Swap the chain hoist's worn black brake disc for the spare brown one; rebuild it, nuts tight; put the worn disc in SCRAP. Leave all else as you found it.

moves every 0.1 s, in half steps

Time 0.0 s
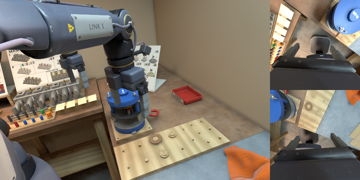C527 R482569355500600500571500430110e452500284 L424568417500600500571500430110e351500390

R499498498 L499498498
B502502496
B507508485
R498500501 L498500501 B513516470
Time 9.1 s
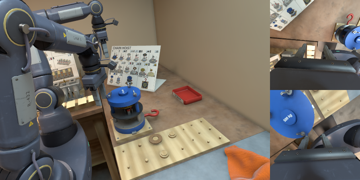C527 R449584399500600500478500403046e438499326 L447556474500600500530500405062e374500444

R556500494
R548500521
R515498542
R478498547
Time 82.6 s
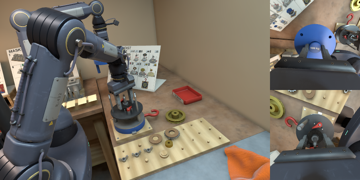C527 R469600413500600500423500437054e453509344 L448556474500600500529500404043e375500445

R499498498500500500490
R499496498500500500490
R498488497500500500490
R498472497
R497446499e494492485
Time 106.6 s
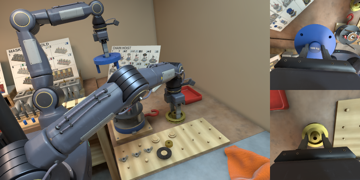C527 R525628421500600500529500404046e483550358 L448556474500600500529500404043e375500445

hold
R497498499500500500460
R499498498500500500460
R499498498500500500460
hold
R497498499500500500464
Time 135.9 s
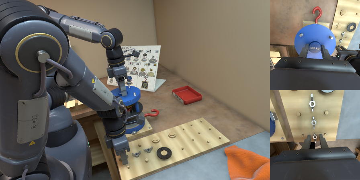C527 R466627362500600500533500406030e455506316 L469584413500600500529500404043e401500441

R497504499
hold
R499498498500500500470 L498500501500500500519
hold
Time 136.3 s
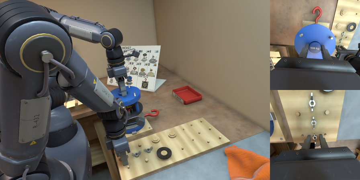C527 R465628362500600500533500406030e455506316 L469584413500600500529500404044e401500441

R498500501
R498500501
hold
hold
R498496501 L499496498
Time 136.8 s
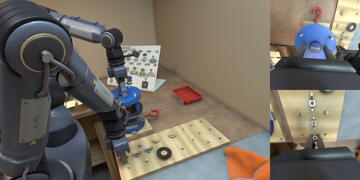C527 R465628362500600500533500406015e455506317 L469584414500600500529500404062e401500441

R498480501 L497482499
R498458501 L496466505
R495430507 L488448527
R494408517 L479438553
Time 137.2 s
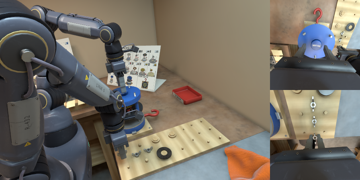C527 R465619362500600500533500406015e449503311 L469578416500600500529500404062e397500442

R492398530 L471440574
R490400543 L469450584
R487408553 L468458587
R483412564 L467460592
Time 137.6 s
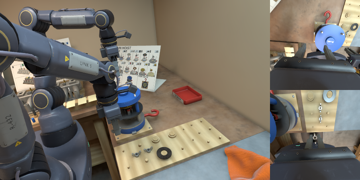C527 R463598371500600500533500406015e441500307 L462566433500600500529500404062e385499444

R481420573 L467462592
R481428580 L467466592
R480436587e528506551 L465470593
R478448588 L466474590
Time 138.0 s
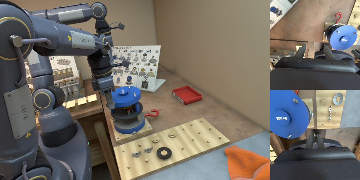C527 R459582389500600500533500406015e444501315 L455559454500600500529500404062e377500445

R479462592 L468478589
R478478591 L468484587
R483502564 L475494565
R491520533 L483502539
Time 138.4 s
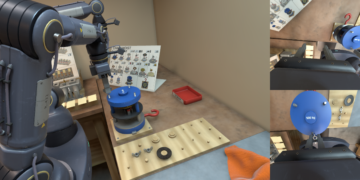C527 R455577407500600499533499406015e448503331 L448556472500600500529500404062e375500445

R497516511 L493502516
hold
hold
R498500497 L498500497
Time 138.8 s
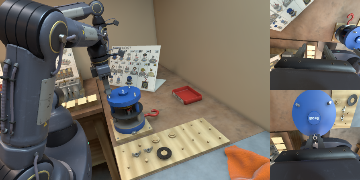C527 R454579409500600500533500406015e449504333 L447557475500600500529500404062e375500445

hold
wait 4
R500498496 L500498496
hold
hold
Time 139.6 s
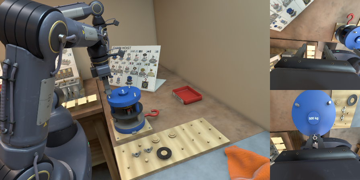C527 R455579408500600500533500406015e449504332 L448557474500600500529500404062e375500445

hold
R498502497
R496504497
R499506498
R499510498
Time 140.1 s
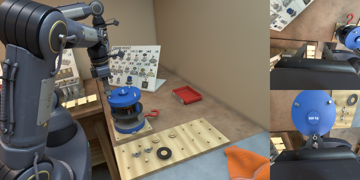C527 R454580408500600500533500406015e449504332 L448557474500600500529500404062e375500445

R498514497
R498514497
R498508497
R498502497
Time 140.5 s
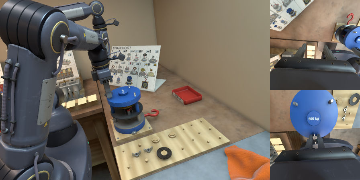C527 R454583409500600500533500406015e449504333 L448557474500600500529500404062e375500445

hold
hold
hold
R498500497500500500515
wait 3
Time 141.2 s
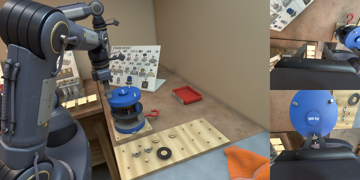C527 R454583408500600500533500406029e449504333 L448557474500600500529500404062e375500445

hold
hold
R499500498500476500516
R499500498500432500500
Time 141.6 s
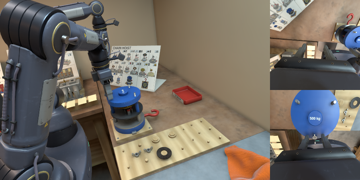C527 R454583408500600500546500411046e450504333 L448557474500600500529500404062e375500445

R499500498500404500500
R499500498500392500500e532518496
R488500491500416500500
R468500479500460500500
